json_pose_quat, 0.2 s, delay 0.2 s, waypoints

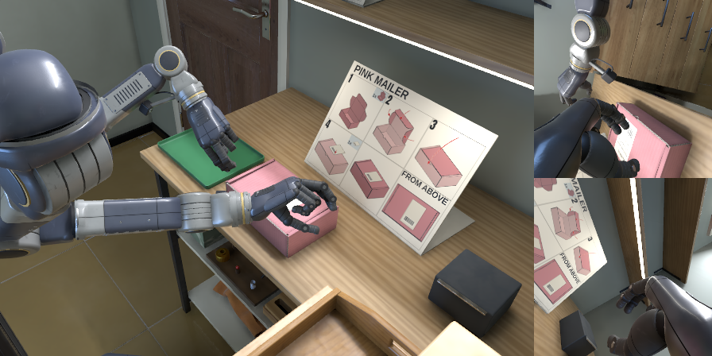R 482 -258 176, 52 -68 -51, 69 -2 72, 40, tips 15 20 125, 24 74 126, 6 74 125, -10 40 66, -22 39 59. L 467 31 157, 45 -19 -87, 42 91 2, 44, tips 15 -17 125, 23 -76 126, 6 -76 125, -10 -40 66, -21 -39 60. Base. Camera 5 -684 789, 49 60 -63, 77 -63 -1
{"right": {"position": [0.482, -0.258, 0.176], "rotation": [0.493, 0.713, 0.499, 0.020], "gripper": 0.040, "thumb": [0.015, 0.020, 0.125], "index": [0.024, 0.074, 0.126], "middle": [0.006, 0.074, 0.125], "ring": [-0.010, 0.040, 0.066], "little": [-0.022, 0.039, 0.059]}, "left": {"position": [0.467, 0.031, 0.157], "rotation": [0.249, 0.212, 0.944, -0.045], "gripper": 0.044, "thumb": [0.015, -0.017, 0.125], "index": [0.023, -0.076, 0.126], "middle": [0.006, -0.076, 0.125], "ring": [-0.010, -0.040, 0.066], "little": [-0.021, -0.039, 0.060]}, "base": [0.000, 0.000, 0.000]}

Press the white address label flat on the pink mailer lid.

{"right": {"position": [0.482, -0.259, 0.176], "rotation": [0.497, 0.714, 0.494, 0.018], "gripper": 0.039, "index": [0.023, 0.075, 0.125], "ring": [-0.010, 0.040, 0.065], "little": [-0.021, 0.039, 0.059]}, "left": {"position": [0.454, 0.083, 0.171], "rotation": [0.281, 0.231, 0.932, 0.000], "ring": [-0.010, -0.040, 0.065], "little": [-0.021, -0.038, 0.060]}}
